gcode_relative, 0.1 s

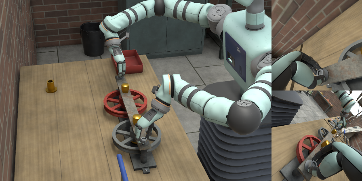R 515 -222 116, 0 1 -100, -12 99 1, 15, tips 14 26 104, 17 53 105, 3 53 105. L 512 223 114, -1 -2 -100, -90 -44 1, 13, tips 14 -28 103, 18 -54 105, 4 -52 104. Base. Camera 761 1247 970, -18 -83 -53, -98 21 0

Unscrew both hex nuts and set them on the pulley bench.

T1 G91 G1 X0.3 Y-0.2 Z0.5 A0.0 B0.1 C10.0 S0.0
T1 M100 (thumb) 0.6 6.2 -3.4
T1 M100 (index) -0.2 -3.9 -1.7
T1 M100 (middle) 0.5 -2.5 -1.0
T2 G91 G1 X-0.1 Y-0.4 Z0.2 A0.2 B-0.2 C9.6 S0.0
T2 M100 (thumb) 1.3 -7.8 -8.0
T2 M100 (index) -0.1 5.8 -4.1
T2 M100 (middle) 0.0 3.5 -2.0
